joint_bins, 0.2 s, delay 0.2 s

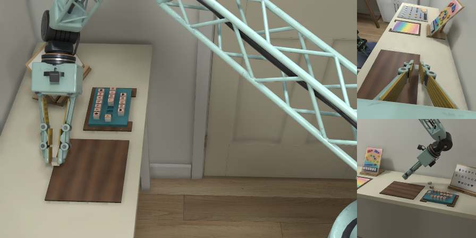R joints 43 71 70 33 76 29, 741 -418 70, 2 70 -71, 100 -2 1, 21. Torso joints 244. Base. Camera 406 424 1035, 1 -71 -70, -100 -2 1

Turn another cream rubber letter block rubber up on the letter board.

126 134 112 110 146 114 16 128 128 128 128
